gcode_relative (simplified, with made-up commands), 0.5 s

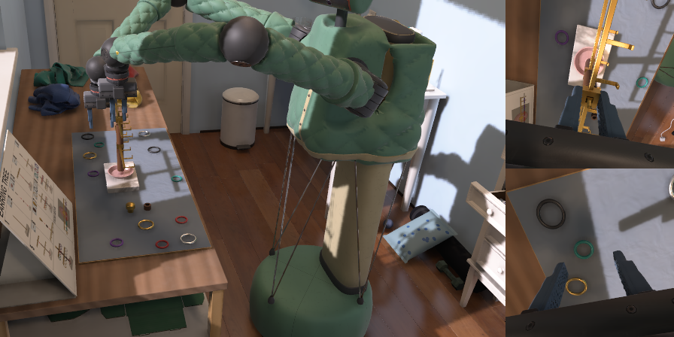R 841 -220 90, 1 0 -100, -100 0 -1, 62. L 800 40 233, 0 0 -100, -100 1 0, 21. Base. Camera 933 1677 973, -30 -82 -49, -95 30 8

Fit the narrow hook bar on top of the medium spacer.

T2 G91 G1 X0.2 Y-0.1 Z-7.1 A0.0 B0.0 C0.0 S47.3
